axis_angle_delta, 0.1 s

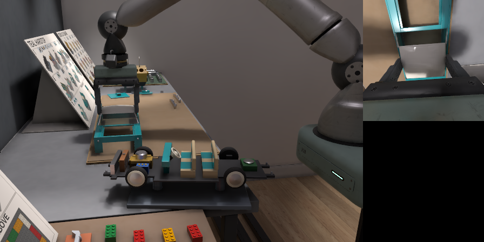R 600 -223 79, 0 0 -100, 100 0 0, 91. Base. Camera 581 687 323, -17 -94 -30, -98 17 0

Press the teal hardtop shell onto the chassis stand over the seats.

position: -0.4 1.1 2.7; rotation: 0.00 -0.02 -1.00 3.9; gripper: 8.1
